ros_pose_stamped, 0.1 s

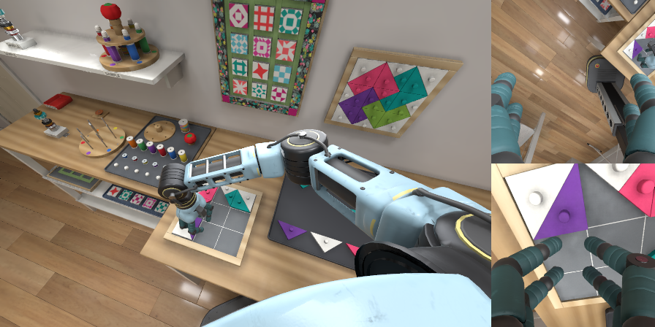R 404 24 68, -8 -8 -99, 63 -78 1, 21, tips 18 -19 131, 19 19 131, -19 18 131, -19 -19 131. L 472 393 552, 0 0 -100, 0 -100 0, 112, tips 19 66 131, 19 -66 131, -19 -66 131, -19 66 131. Base. Head -21 52. Camera 124 -24 686, 57 -22 -79, -36 -93 0
right_pose: {position: {x: 0.4037, y: 0.0240, z: 0.0685}, orientation: {x: 0.941, y: 0.333, z: -0.052, w: 0.024}}
right_gripper: {position: 0.0215}
right_thumb: {thumb_x: 0.0185, thumb_y: -0.0186, thumb_z: 0.1311}
right_index: {index_x: 0.0186, index_y: 0.0191, index_z: 0.1312}
right_middle: {middle_x: -0.0186, middle_y: 0.0183, middle_z: 0.1312}
right_ring: {ring_x: -0.0186, ring_y: -0.0186, ring_z: 0.1310}
left_pose: {position: {x: 0.4721, y: 0.3928, z: 0.5521}, orientation: {x: 1.000, y: 0.000, z: -0.001, w: 0.001}}
left_gripper: {position: 0.1117}
left_thumb: {thumb_x: 0.0186, thumb_y: 0.0661, thumb_z: 0.1311}
left_index: {index_x: 0.0186, index_y: -0.0661, index_z: 0.1310}
left_middle: {middle_x: -0.0186, middle_y: -0.0661, middle_z: 0.1310}
left_ring: {ring_x: -0.0186, ring_y: 0.0661, ring_z: 0.1310}
base: {forward: 0.0000, left: 0.0000, turn_left: 0.000}
head: {pan: -0.368, tilt: 0.908}

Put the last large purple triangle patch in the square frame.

right_pose: {position: {x: 0.3734, y: -0.0333, z: 0.0712}, orientation: {x: 0.979, y: 0.196, z: -0.057, w: 0.015}}
right_gripper: {position: 0.0216}
right_thumb: {thumb_x: 0.0185, thumb_y: -0.0185, thumb_z: 0.1312}
right_index: {index_x: 0.0186, index_y: 0.0192, index_z: 0.1312}
right_middle: {middle_x: -0.0186, middle_y: 0.0181, middle_z: 0.1311}
right_ring: {ring_x: -0.0186, ring_y: -0.0179, ring_z: 0.1310}
left_pose: {position: {x: 0.4720, y: 0.3921, z: 0.5524}, orientation: {x: 1.000, y: 0.000, z: -0.001, w: 0.000}}
base: {forward: -0.0002, left: -0.0001, turn_left: 0.000}
